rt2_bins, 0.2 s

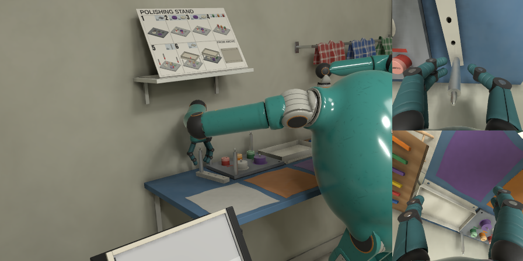R 464 -180 181, -1 0 -100, -73 68 1, 126, tips 0 -75 146, 12 74 147, -12 74 147. L 549 400 73, 5 0 -100, -19 98 -1, 38, tips 0 28 145, 12 -27 146, -12 -27 146. Base. Camera -974 928 558, 93 -31 -21, -33 -94 -7

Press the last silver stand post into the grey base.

0 128 128 128 128 128 128 0 128 128 128 128 128 128 128 128 128 132 129 127 128 128 128 178 128 128 128 128 128 128 128 128 128 128 128 128
